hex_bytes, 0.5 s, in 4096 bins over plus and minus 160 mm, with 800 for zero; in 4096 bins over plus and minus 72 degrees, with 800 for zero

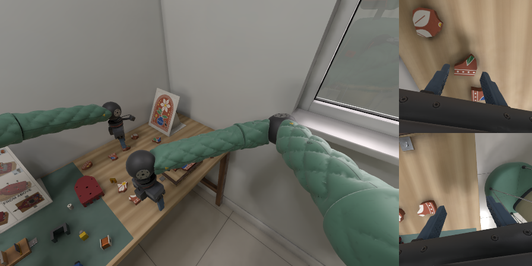R -175 593 341, 0 100 0, 83 0 -56, 75. L -430 621 712, 0 100 0, 42 0 -91, 58. Base. Camera 1427, 0 61 79, 100 0 0

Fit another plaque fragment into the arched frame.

8008008008008008005057F38039167FD7FF7F9782800800800
